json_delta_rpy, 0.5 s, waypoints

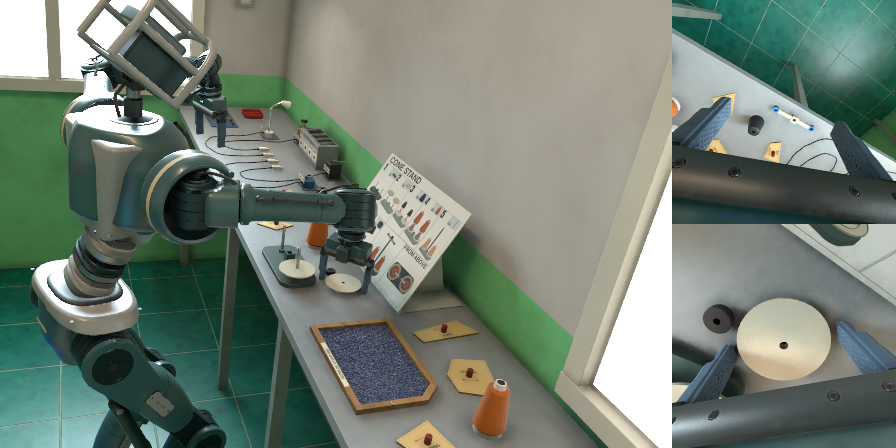R 515 -192 14, 0 0 -100, 43 -90 0, 110. L 411 328 248, 8 0 -100, 1 100 0, 110. Base. Camera -543 -1250 861, 62 66 -42, 76 -64 13

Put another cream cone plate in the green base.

{"right": {"position": {"x": -0.4, "y": 0.1, "z": -0.2}, "rotation": {"roll": 0.1, "pitch": -0.2, "yaw": -0.5}, "grip": 0.73}, "left": {"position": {"x": -0.5, "y": -0.4, "z": 0.4}}, "base": {"forward": -0.3, "left": -0.1, "turn_left": 0.0}}
